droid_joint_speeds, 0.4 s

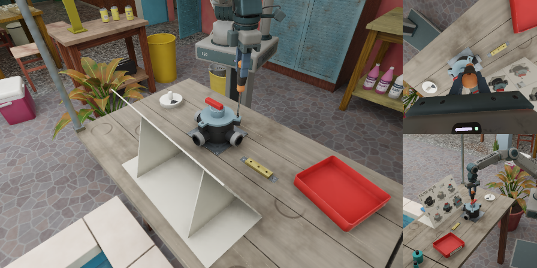R joints -10 49 46 64 -34 80 -85, 590 339 265, 0 -1 -100, 69 72 -1, 30. Torso joints 592. Camera 1201 613 581, -63 -44 -65, -55 83 -3

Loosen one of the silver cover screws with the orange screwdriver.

[0.10, 0.12, 0.30, -0.04, -0.23, 0.11, -1.72, 0.82, 0.000]
